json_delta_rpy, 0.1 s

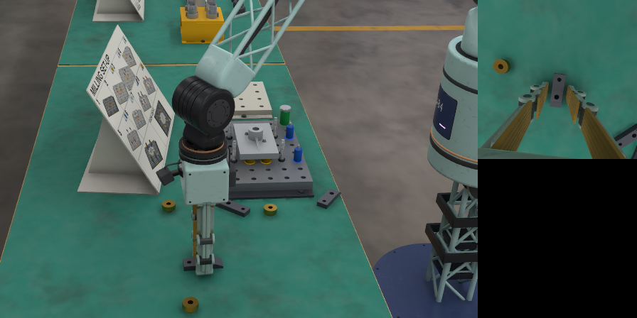R 825 521 18, 0 0 -100, 7 -100 0, 44. Camera 902 1644 904, -11 -86 -50, -99 11 3

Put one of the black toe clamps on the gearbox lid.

{"arm": {"position": {"x": 0.0, "y": 0.0, "z": -0.5}, "rotation": {"roll": 0.0, "pitch": 0.0, "yaw": -0.3}, "grip": 0.02}}
